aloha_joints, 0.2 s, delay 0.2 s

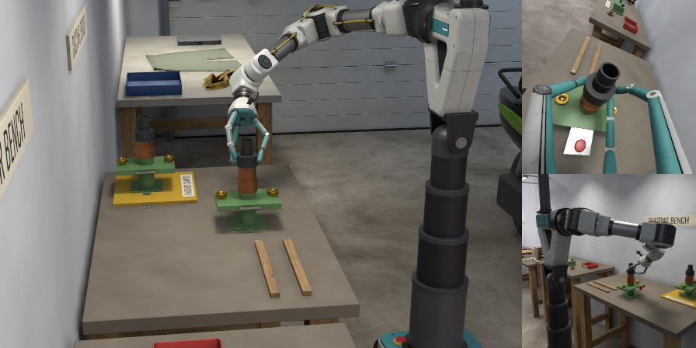R joints 76 59 -93 107 120 -32 39, 582 -84 1009, 20 80 -57, 96 -27 -3, 43, tips 0 -53 201, 12 9 199, -11 10 199. Torso joints 476. Camera 921 1996 1707, -18 -93 -33, -98 19 0
[1.318, 1.021, -1.628, 1.861, 2.091, -0.561, 0.689, 0.24, 0.000, -0.053, 0.201, 0.012, 0.009, 0.199, -0.011, 0.010, 0.199, 0.476]

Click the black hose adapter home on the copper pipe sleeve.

[1.296, 1.012, -1.624, 1.845, 2.094, -0.555, 0.669, 0.16, 0.000, -0.022, 0.198, 0.005, -0.012, 0.193, -0.003, -0.012, 0.193, 0.476]
